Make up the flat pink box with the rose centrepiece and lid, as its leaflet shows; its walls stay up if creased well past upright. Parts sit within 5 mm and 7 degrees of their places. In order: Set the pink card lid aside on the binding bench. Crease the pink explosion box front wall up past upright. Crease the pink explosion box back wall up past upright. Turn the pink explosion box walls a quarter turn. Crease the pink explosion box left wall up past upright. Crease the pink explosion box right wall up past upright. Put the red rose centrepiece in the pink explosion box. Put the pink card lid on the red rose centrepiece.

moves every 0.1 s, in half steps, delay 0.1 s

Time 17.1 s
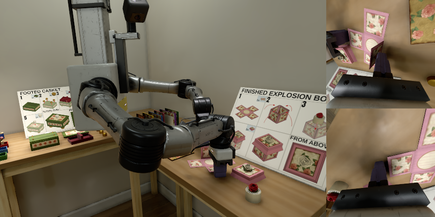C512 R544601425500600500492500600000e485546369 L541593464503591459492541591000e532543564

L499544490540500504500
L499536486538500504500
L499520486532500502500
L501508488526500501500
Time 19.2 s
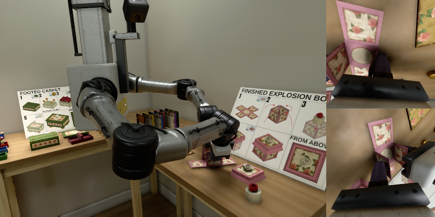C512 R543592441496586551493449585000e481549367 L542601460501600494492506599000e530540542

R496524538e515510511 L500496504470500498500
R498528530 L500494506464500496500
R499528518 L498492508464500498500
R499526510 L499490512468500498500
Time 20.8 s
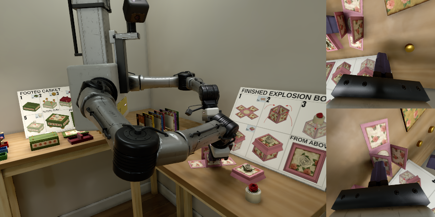C512 R543592441495584553493446584000e481549367 L549583480502597476492525597000e533532571

R504478466484500499500 L500500500
R504478466478500497500
R503476480476500497500
R500478500476500497540
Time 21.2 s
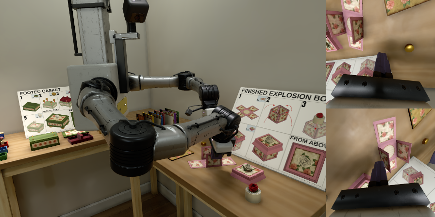C512 R544588435497591542492458591000e481545366 L549583480502597476492524597000e533532571

R497484524470500498540
R496488540464500498540
R497494550460500498540
R497496552460500496540e569486548
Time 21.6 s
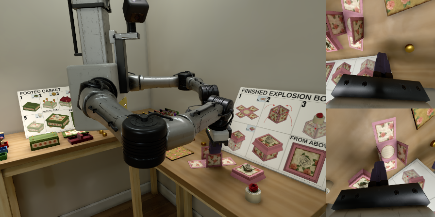C512 R543585442498598519492481598008e490544372 L549583480502597476492524597000e533532571

R496500546468500498540
R496498534476500497540
R497500518486500499540
R498500506494498500540
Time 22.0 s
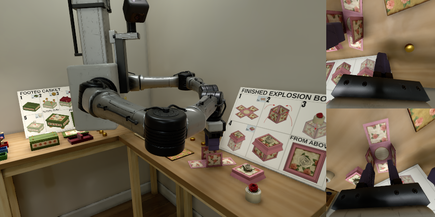C512 R543585450500600500492500600044e500542379 L549583480502597476492524597000e533532571

R500500500500500500538
hold
R500500500500500500500
hold
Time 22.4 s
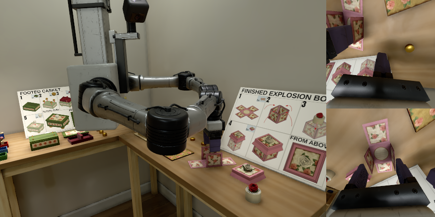C512 R543585449500600500492500600080e500542380 L549583480502597476492524597000e533532571

hold
R500524502500498500500
R502548504500498500490
R500562504
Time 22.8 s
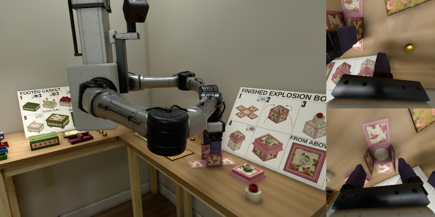C512 R543589450500600500491500600082e500544380 L549583480502597476492524597000e533532571

R500558502500500500487
R500546500
R500528500
R500512500502500500490
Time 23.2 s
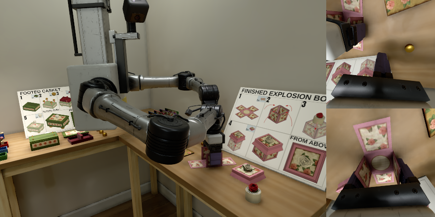C512 R543599450500600500491500600069e500549381 L549583480502597476492524597000e533532571

hold
R500500500500500500500
hold
hold
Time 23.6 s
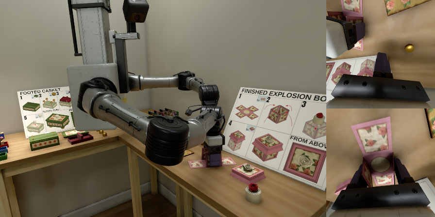C512 R543599450500600500491500600065e500549381 L549583480502597476492524597000e533532571

R500500500500496500500
R500500500500474500500
R500500500500448500500
R500500500500420500500e502486498
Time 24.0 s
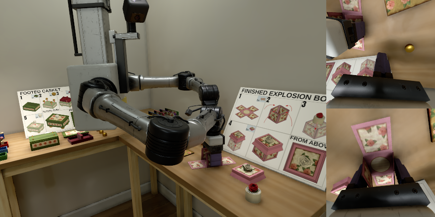C512 R543599450500600500473500596065e500549381 L549583480502597476492524597000e533532571

R500500500500402500500
R500500498500394500500
R500500500500392500500
R500500500500390500500
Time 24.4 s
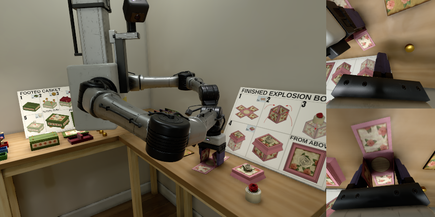C512 R543599450500600500421500562065e500547381 L549583480502597476492524597000e533532571

R500500500500394500500e504484500
R500500500500414500500
R500500500500440500509
R500500500500468500500
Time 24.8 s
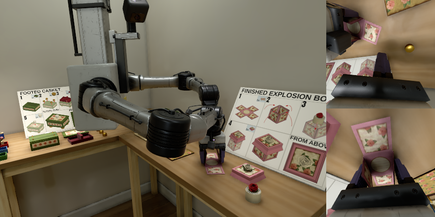C512 R543599450500600500400500495065e501544381 L549583480502597476492524597000e533532571

hold
hold
hold
hold
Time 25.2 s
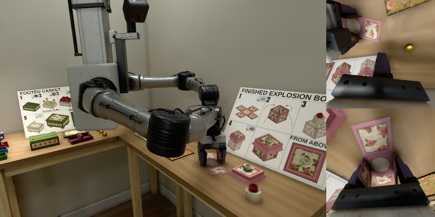C512 R543599450500600500400500490074e501544381 L549583480502597476492524597000e533532571

R500496500500500500504
R500470500
R500440500500500500462
R500428500
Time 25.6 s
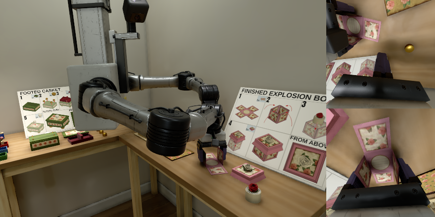C512 R543595450500600500400500490078e501543380 L549583480502597476492524597000e533532571

R500438500502504500460
R500464498506526502500
R502488494512552503500
R501502488516570507460
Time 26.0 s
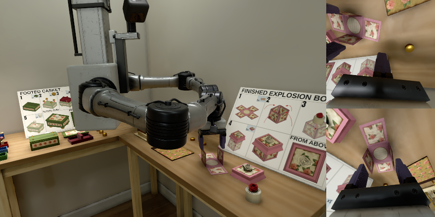C512 R543585450500600504400499508061e499539378 L549583480502597476492524597000e533532571

R501504488518576509460e473506475 L496502498502500502500
R499504488519580511460e473504477 L482508493514500501500
R501502488517580513460e475502479 L467514486526498503500
R501502486517580517466 L459518480532498502500
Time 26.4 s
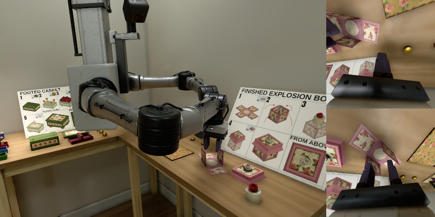C512 R543586447498598518420488559025e494540374 L546584479501599485491515598000e533530566

R501502488517580521500 L459520482532498502500
R501502490517578523500 L473512489520500501500e498488456
R501502490517574523500 Le499490480
R501502490515566523500
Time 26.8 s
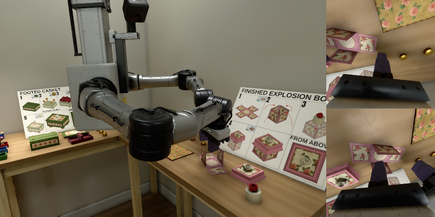C512 R543586445497595531466470589000e489541370 L540587476501600500491500600000e533528557

R502502492511550519500 L500500502
R500500496507528512500
hold
hold
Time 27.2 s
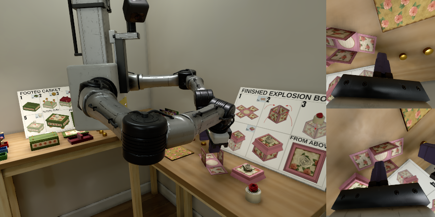C512 R543586444496593537492462592000e487542369 L540587477500600500491500600000e533528557

hold
R499530514 L500532500
R499560526 L502562500502500502500
R498568532 L500570498
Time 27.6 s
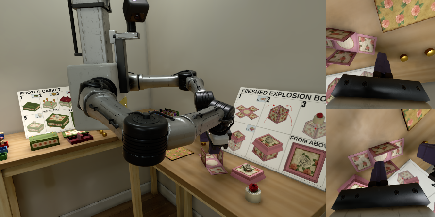C512 R543592446496593537491462592000e488545370 L541593476500600500491500600000e532532556

R497556526 L500554496500500500500
R499540514 L500536496
R500526504 L502520496
R500512500 L501510490
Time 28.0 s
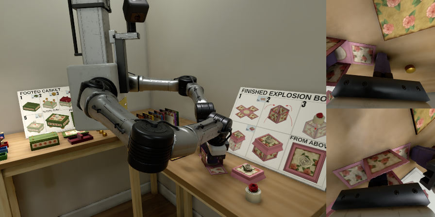C512 R543600450496593537491462592000e490549373 L541601476500600500491500600000e532537555

L501502486
L501490484
L501474486
L499460484e500474492
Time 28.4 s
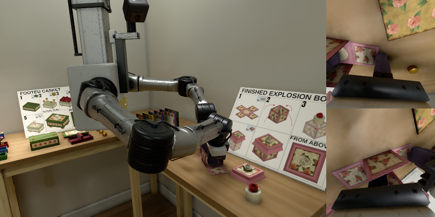C512 R543600449496593537491463592000e490549372 L541600474500600501491499600000e532536553

L499462484e501474488
Re502500500 L498482500
R498506502 L495506520
R496496504 L495514524
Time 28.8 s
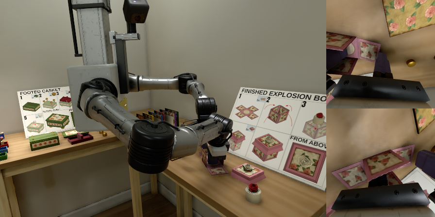C512 R543600449496593537491463592000e490548372 L541595474500600500491500600000e532533553

R498486498498500500500 L497520518
R500480470490500499500 L498518508
R507480438482500497500 L500518500
R508492419476500497500 L502516498
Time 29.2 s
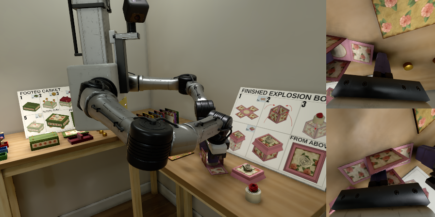C512 R544597444497595531491469595000e488545371 L541599476500600500491500600000e532535555

R508508423474500497500 L500514498
R505522452480500499500 L500510498
R501530484490500499500
R500522498496500500500
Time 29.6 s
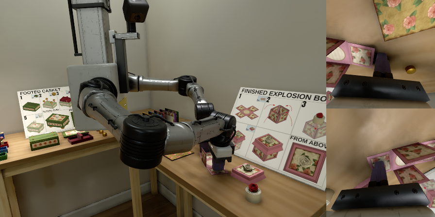C512 R545601433498598518491482598000e486545369 L540601476500600500491500600000e532536555

hold
R500508500
hold
L500500498
L502500492
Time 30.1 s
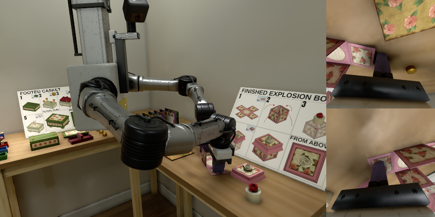C512 R545601433498598517491482598000e487545369 L541601476500600500491500600000e532536554

L503498486498500500500
L503486482484500499500
L503472480470500498500
L503464474462500496500
